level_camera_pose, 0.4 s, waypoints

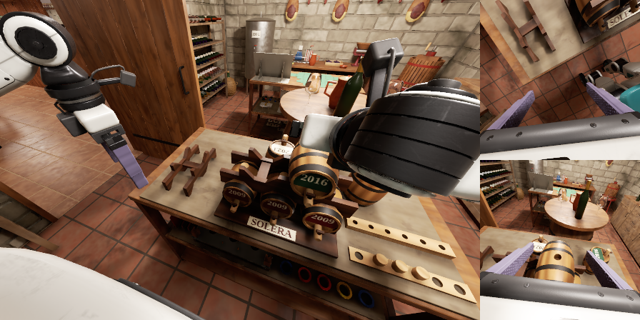R 198 201 303, 30 51 81, 94 0 -34, 128. L -281 285 285, 0 100 0, 76 0 -64, 128. Base. Head 20 42. Camera 554, 0 67 74, 100 0 0
R549550326530551581594500466128 L430571321500600500576500436128 B500500500 E500500

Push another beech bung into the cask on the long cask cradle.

R566553326534561571593490464082
